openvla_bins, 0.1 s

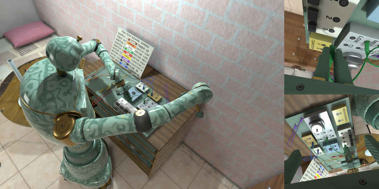R 191 66 961, -33 35 88, -73 49 -47, 110. L -88 37 1276, 45 83 34, 63 -56 54, 9. Base. Camera 1948, 7 -63 -77

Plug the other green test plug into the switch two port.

128 128 128 128 128 128 255 128 133 134 125 129 128 0 128 128 128
